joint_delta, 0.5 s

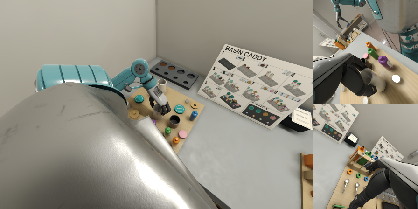R joints 26 57 0 124 53 -91 27, 461 -371 201, 1 0 -100, 100 0 1, 96, tips 15 -12 123, 21 106 124, 4 106 125. L joints -16 38 24 137 79 -93 -48, 273 287 83, 0 0 -100, -33 95 0, 50, tips 15 -12 124, 21 -77 125, 4 -77 125. Torso joints 314. Base. Camera 106 59 538, 32 47 -82, 83 -56 0

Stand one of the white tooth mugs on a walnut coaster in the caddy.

R500500499500500500500500 L539537528517556473560482t501476496i499516497m500509498
